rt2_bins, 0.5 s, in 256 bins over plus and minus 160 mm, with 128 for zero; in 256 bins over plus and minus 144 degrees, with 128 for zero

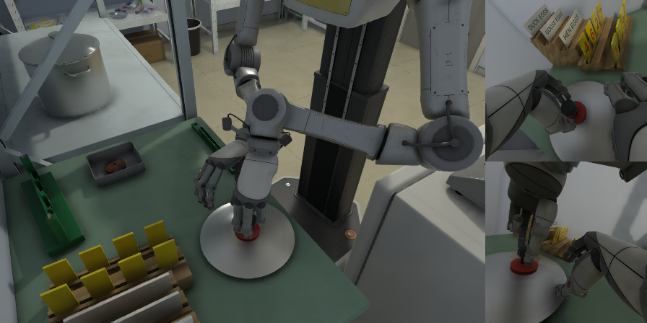R 551 168 888, 47 34 -81, 87 -7 48, 61, tips 12 13 134, 25 90 136, 6 89 135, -11 90 131. L 546 255 908, 0 1 -100, -79 -61 0, 45, tips 13 -20 134, 26 -81 136, 6 -82 135, -11 -43 71. Base. Camera 841 613 1476, -46 -59 -66, -78 62 0

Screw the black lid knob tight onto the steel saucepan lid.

0 128 128 128 128 128 128 84 128 128 127 128 128 128 128 128 128 128 128 128 128 130 128 128 128 128 180 128 126 128 127 132 128 128 135 128 128 128 128 128 128 128
